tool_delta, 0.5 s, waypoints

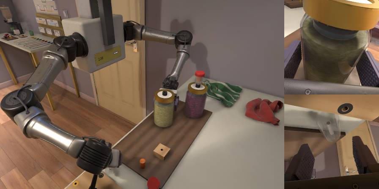R -129 528 407, 5 82 57, -100 0 8, 66. L 102 501 696, -28 9 -96, -96 0 28, 94. Base. Camera 595, -1 53 85, 100 2 0

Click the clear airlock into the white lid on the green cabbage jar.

R515501542500500500479 L500500500500500500500 B500500500
